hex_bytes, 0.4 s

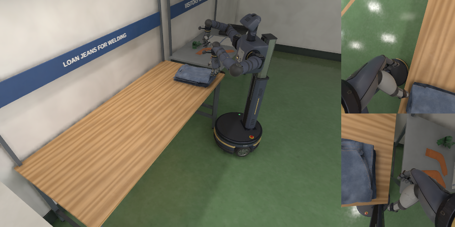R 345 892 2200, 27 82 -51, -39 57 72, 85, tips 15 -3 124, 21 96 125, 4 97 125, -13 98 121, -27 96 107. L 307 903 1685, -18 82 54, -26 -57 78, 85, tips 15 3 124, 21 -95 127, 4 -97 125, -13 -98 121, -28 -98 106. Base. Camera 1184, -3 63 77, 100 4 0

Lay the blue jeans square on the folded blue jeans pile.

7E17F77FE7FA8138061E58008008008008008008008008008008008008008008008127EB7E37F97F280C1EE800800800800800800800800800800800800800800800800800800
